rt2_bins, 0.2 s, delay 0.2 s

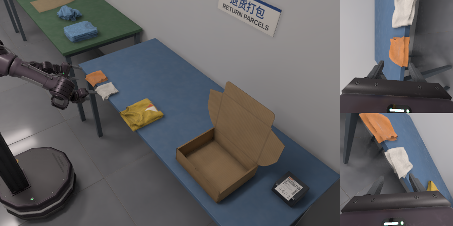R 494 -111 843, 83 17 -53, 54 -45 71, 70. L 517 115 870, 86 -14 -48, -49 1 -87, 70. Base. Camera 29 -1472 2042, 45 55 -70, 79 -61 4

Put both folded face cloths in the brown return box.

0 130 134 122 112 111 138 92 127 125 118 126 117 125 92 128 128 128
